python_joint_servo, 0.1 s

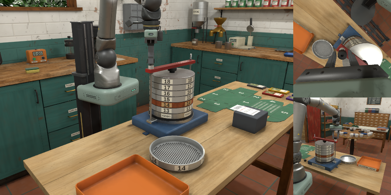R joints 24 9 0 101 0 70 126, 449 -183 327, 0 0 -100, -50 86 0, 37. Torso joints 519. Base. Camera 961 -1010 512, -51 79 -34, 84 54 0
arm.servo_j([0.418, 0.159, -0.002, 1.765, 0.001, 1.219, 2.194])
arm.gripper.move(0.037)
torso.move(0.519)
base.move(0.000, 0.000, 0.000)

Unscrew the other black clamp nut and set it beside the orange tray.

arm.servo_j([0.382, 0.159, -0.044, 1.765, 0.008, 1.219, 2.588])
